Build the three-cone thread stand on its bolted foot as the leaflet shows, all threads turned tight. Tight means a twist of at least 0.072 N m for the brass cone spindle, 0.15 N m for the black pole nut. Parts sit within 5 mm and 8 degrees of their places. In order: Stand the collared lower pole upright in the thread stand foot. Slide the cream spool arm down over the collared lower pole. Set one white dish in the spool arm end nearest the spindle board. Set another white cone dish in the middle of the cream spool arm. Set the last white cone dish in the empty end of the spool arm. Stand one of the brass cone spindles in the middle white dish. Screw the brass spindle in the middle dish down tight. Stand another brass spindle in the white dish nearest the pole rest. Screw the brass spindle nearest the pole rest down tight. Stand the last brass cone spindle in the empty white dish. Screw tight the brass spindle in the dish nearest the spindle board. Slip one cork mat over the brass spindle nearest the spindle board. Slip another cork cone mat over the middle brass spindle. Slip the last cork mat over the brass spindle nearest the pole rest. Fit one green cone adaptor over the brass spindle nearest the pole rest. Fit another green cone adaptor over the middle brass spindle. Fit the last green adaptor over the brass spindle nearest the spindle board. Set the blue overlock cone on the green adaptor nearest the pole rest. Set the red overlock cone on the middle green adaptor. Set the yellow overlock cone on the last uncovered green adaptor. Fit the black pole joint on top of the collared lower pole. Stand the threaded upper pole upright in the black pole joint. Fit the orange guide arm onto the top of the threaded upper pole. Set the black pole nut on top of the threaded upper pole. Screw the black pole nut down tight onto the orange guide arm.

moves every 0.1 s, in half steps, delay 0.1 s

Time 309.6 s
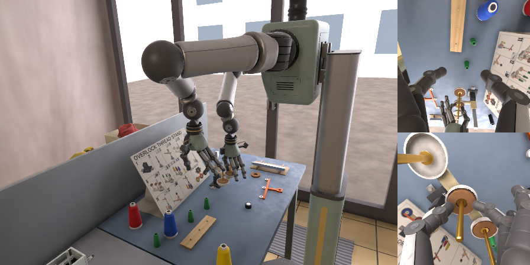C519 R531651534500600502547502412029t500474644i523583642m500522645r477584642e541535592 L492614471501600500415501552056t500537645i523398629m500464647r477398629e478510407

Rt500483501i500516489m500520502r500514489
Rt500490501m500512501r500506495
R503500501i500505496r500504496
Rt500499500
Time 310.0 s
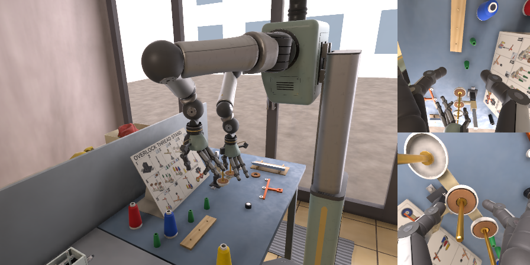C519 R531650534500600502548502412061t500460645i523602630m500539647r477600632e541535592 L492614471501600500415501552056t500537645i523398629m500464647r477398629e478510407

R503480501501498502500r500503497
R503448498r500503498
R518430498500504500500
R544432503499512498500r500503497
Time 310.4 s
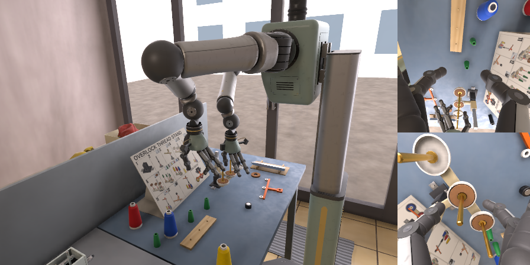C519 R531643534499600503548503412062t500459645i523602630m500539647r477601631e540532593 L492614471501600500415501552056t500537645i523398629m500464647r477398629e478510407

R568464507500518500500
R586514510498524501500e519522519
R591548519497526499500e532546525
R589560530499528498500e545558535
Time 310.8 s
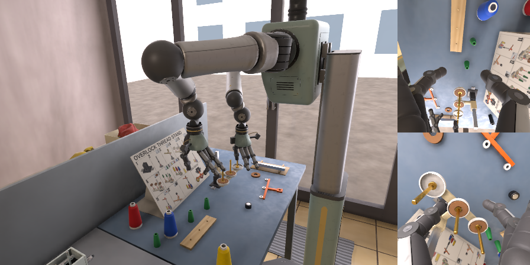C519 R547640535500600502534502406062t500459645i523602629m500539647r477603629e543531598 L492614471501600500415501552056t500537645i523398629m500464647r477398629e478510407

R575562545499528498500e570562556
R563562560497526499500e608568579
R551560575498526501500e628556586
R542558584498526501500e635538579
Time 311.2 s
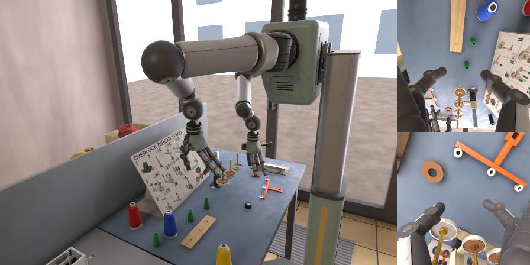C519 R562654546501600500514500401062t500459645i523602629m500539647r477603629e559544610 L492614471501600500415501552056t500537645i523398629m500464647r477398629e478510407

R532550579498522501500e609516559
R525540564500518500500e574502539
R514524541500512500500
R505510516
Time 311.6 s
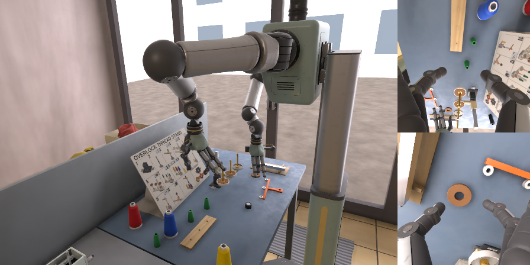C519 R568664562501600500499500400062t500459645i523602629m500539647r477603629e582549623 L493613472501600500415501552056t500537645i523398629m500464647r477398629e478510406

R501502502
hold
hold
R503512501499500503500e516512499
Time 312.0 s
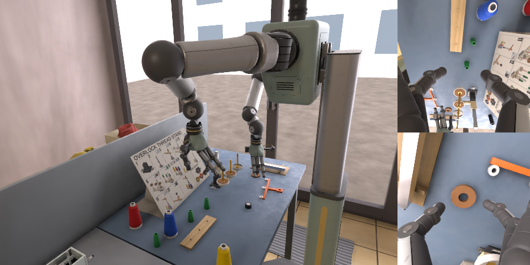C519 R568665563501600500498500400062t500459645i523602629m500539647r477603629e584549624 L492614471501600500415501552056t500537645i523398629m500464647r477398629e478510407

R504526500e529524498
R504530500e522524494
R503524501e507514493
R501514502
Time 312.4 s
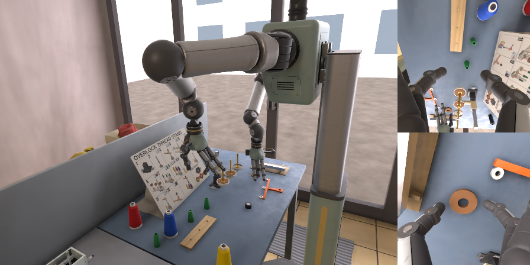C519 R568670563500600500498500400062t500459645i523602629m500539647r477603629e588553623 L493613471501600500415501552056t500537645i523398629m500464647r477398629e478510407

hold
R502500499
hold
Rt500502500m500498500
Rt500505500m500495500
hold
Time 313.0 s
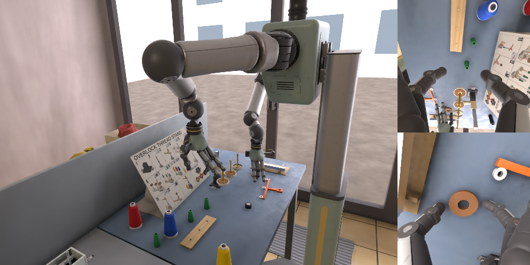C519 R568671563500600499498499400061t500460645i523602629m500539647r477603629e588554623 L493614471501600500415501552056t500537645i523398629m500464647r477398629e478510407

Rt500505500m500495500
Rt500505500m500495500
Rt500505500m500495500
Rt500505500m500495500
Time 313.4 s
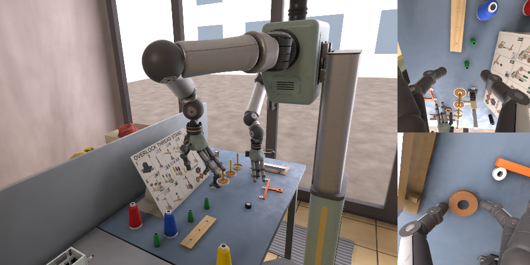C519 R568671563500600499498499400050t500465645i523602629m500533647r477603629e588554623 L492614471501600500415501552056t500537645i523398629m500464647r477398629e478510407

Rt500505500m500495500
Rt500505499m500493499r500499501
Rt500514497i500497502m500478494r500495504
Rt500523492i500494505m500464486r500494505
Rt500525491i500494505m500462484r500494505
R502494499t500527491i500494505m500461484r500494505
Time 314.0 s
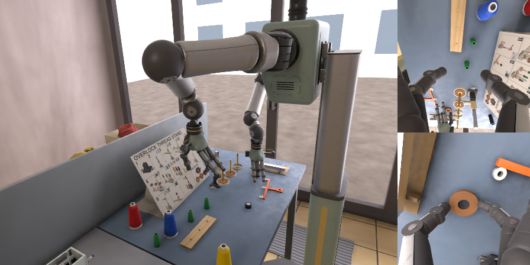C519 R568671563500600500498500400043t500469645i523599632m500530646r477599632e588554623 L492613471501600500415501552056t500537645i523398629m500464647r477398629e478510407

R503470501t500525492i500494505m500465487r500494505
R503444501t500520493i500493505r500493505
R496416498500496500500t500521493i500493504m500470487r500493504
R490404495500494500500t500521492i500496503m500469485r500494504e477454516
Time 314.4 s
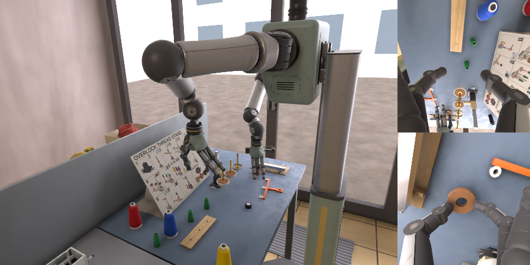C519 R568664563500600499498499400031t500474644i523593637m500523645r477592638e589551625 L492614471501600500415501552056t500537645i523398629m500464647r477398629e478510407

R480402491500488500500i500495503r500493504e459450509
R470406486502482499500i500495503r500493504e444452501
R458412481502474499500i500498501r500496502e432454488
R449422478502468499500i500498501r500497502e426454480
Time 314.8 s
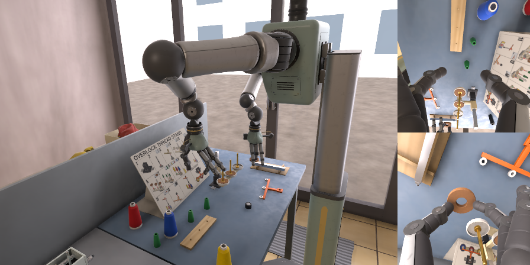C519 R563644561499600499507499400031t500474644i523586642m500523645r477584643e582541627 L493613472501600500415501552056t500537645i523398629m500464647r477398629e478510407

R442434475503466501500i500498501r500497501e423452474
R442444475503466501500e420438469
R445454475502466499500e429440469
R448464476500468500500i500498501r500498501e443446469
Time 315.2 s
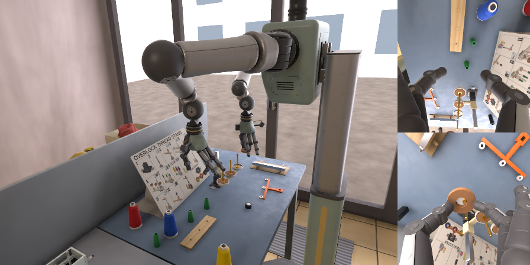C519 R551629556499600501531501405031t500474644i523584643m500523645r477580644e565529622 L492614471501600500415501552056t500537645i523398629m500464647r477398629e478510407

R463496483500476500500e458466474
R481528493500488500500e478496483
R494526499
R501508502499498503500
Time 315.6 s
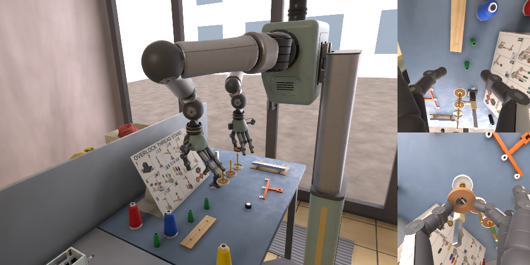C519 R542628552500600501547501412031t500474644i523582644m500523645r477578645e556523616 L492614471501600500415501552056t500537645i523398629m500464647r477398629e478510407

hold
R504500500500500500500
hold
R502502499
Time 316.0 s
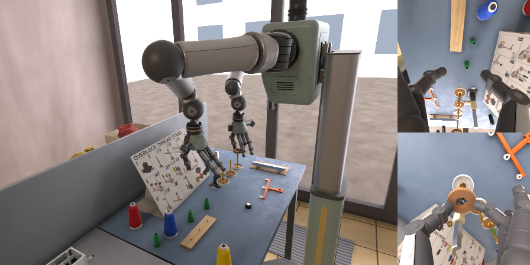C519 R542629552499600501548501412031t500474644i523582644m500523645r477578645e556523616 L493613471501600500415501552056t500537645i523398629m500464647r477398629e478510407

R502516499498500504500
R502534499495500508500
R501552502495500508500
R501564502
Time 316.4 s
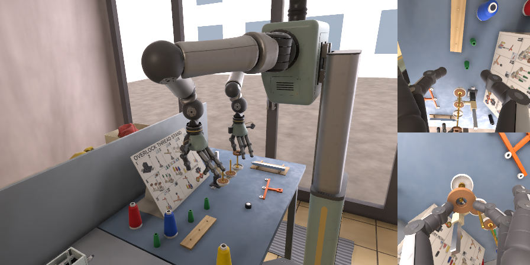C519 R542633552497600499548501412031t500474644i523582644m500523645r477578645e558527616 L492614471501600500415501552056t500537645i523398629m500464647r477398629e478510406

R501564502
R502556499500500500500
R502532499
hold
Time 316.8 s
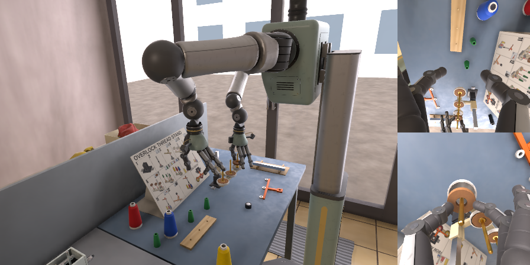C519 R542647552496600498548500412031t500474644i523582644m500523645r477578645e560536615 L492613471501600500415501552056t500537645i523398629m500464647r477398629e478510406

hold
hold
hold
R501500502
R501502502
